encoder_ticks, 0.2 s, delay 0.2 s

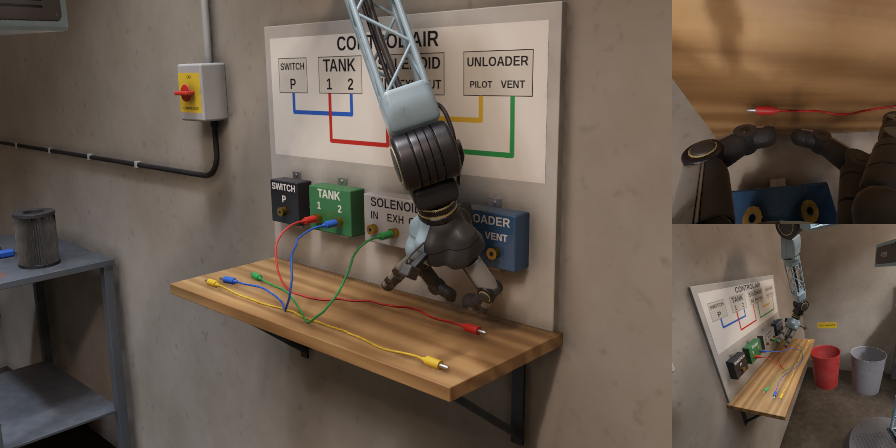R joints 33 80 -23 94 -64 -40 -37, 571 -492 48, 45 -2 -89, 28 95 12, 16, tips 0 -21 158, 30 124 157, 0 18 160, -30 125 157. Torso joints 862. Camera -527 -885 433, 85 48 -21, 48 -88 -3
2419,2956,1782,3114,1314,1594,1626,16,0,-21,158,30,124,157,0,18,160,-30,125,157,862

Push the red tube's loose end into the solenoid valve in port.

2413,2969,1792,3103,1344,1604,1628,16,0,-21,157,30,124,157,0,18,160,-30,125,157,862
